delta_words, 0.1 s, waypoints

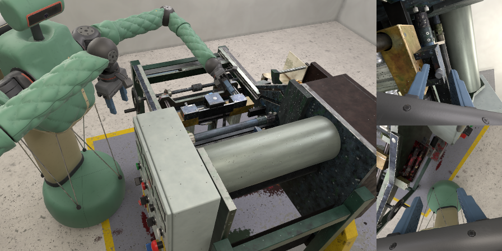R -213 666 753, 9 100 4, -42 8 -90, 60. L 251 857 1078, 41 8 -91, -40 -88 -26, 34. Camera 1845, 3 71 70, 100 -4 0

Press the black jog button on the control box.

R left 10 down 20 near 70 tipaway 8 cw 3 tipright 14 close 52 L left 10 up 10 away 21 tipaway 0
